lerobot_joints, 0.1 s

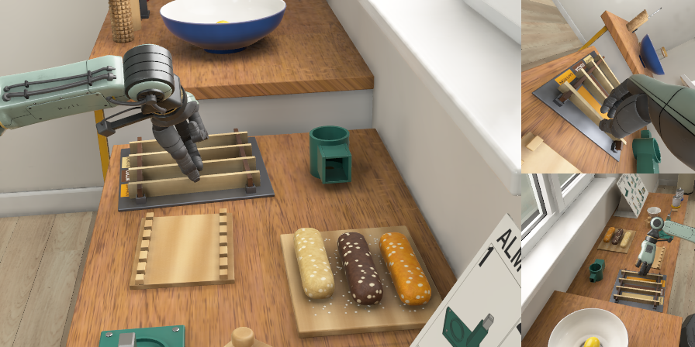R joints 15 6 94 42 -89 -102, 555 14 853, 32 1 -95, 10 99 5, 13, tips 19 40 149, 31 71 150, 9 71 151, -14 51 68. Torso joints 735. Camera 384 -1215 1433, 21 88 -44, 97 -25 -4
{"j1.pos": 15.5, "j2.pos": 6.0, "j3.pos": 94.0, "j4.pos": 42.1, "j5.pos": -89.2, "j6.pos": -102.3, "grip.pos": 11, "thumb_x.pos": 19.2, "thumb_y.pos": 39.6, "thumb_z.pos": 149.0, "index_x.pos": 30.8, "index_y.pos": 71.2, "index_z.pos": 150.2, "middle_x.pos": 8.6, "middle_y.pos": 71.4, "middle_z.pos": 150.5, "ring_x.pos": -13.6, "ring_y.pos": 51.2, "ring_z.pos": 67.6, "t1.pos": 735.3}

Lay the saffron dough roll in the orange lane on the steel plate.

{"j1.pos": 15.5, "j2.pos": 6.2, "j3.pos": 96.5, "j4.pos": 42.1, "j5.pos": -91.2, "j6.pos": -100.5, "grip.pos": 14, "thumb_x.pos": 19.2, "thumb_y.pos": 38.8, "thumb_z.pos": 149.0, "index_x.pos": 30.9, "index_y.pos": 73.3, "index_z.pos": 150.3, "middle_x.pos": 8.6, "middle_y.pos": 74.0, "middle_z.pos": 150.6, "ring_x.pos": -13.6, "ring_y.pos": 47.9, "ring_z.pos": 76.0, "t1.pos": 735.3}
